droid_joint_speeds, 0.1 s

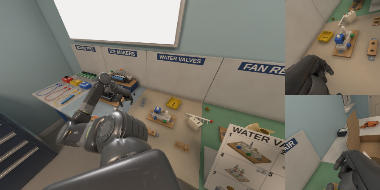R joints 79 12 -58 95 23 -84 120, 605 57 334, 49 66 -57, 80 -60 0, 19, tips 17 23 106, 17 71 108, 6 43 74, -10 40 66, -21 39 59. L joints -51 29 91 107 95 -95 -39, 62 583 121, -1 -14 -99, -100 -1 1, 30, tips 15 -15 124, 15 -78 126, 6 -43 74, -10 -40 66, -21 -39 60. Torso joints 295. Base. Head 72 38. Camera 35 85 579, 22 75 -62, 95 -30 -4

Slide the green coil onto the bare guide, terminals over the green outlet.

[0.00, 0.00, 0.00, 0.00, 0.00, 0.00, 0.00, 0.80, 0.000, 0.000, 0.000, 0.000, 0.000, 0.000, 0.000, 0.000, 0.000, 0.000, 0.000, 0.000, 0.000, 0.000, 0.000, -0.12, -0.51, 0.47, -0.03, -0.28, 0.17, -0.10, 0.68, 0.000, 0.000, 0.000, 0.000, 0.000, 0.000, 0.000, 0.000, 0.000, 0.000, 0.000, 0.000, 0.000, 0.000, 0.000, -0.001, 0.000, 0.000, 0.00, 0.00, 0.00]
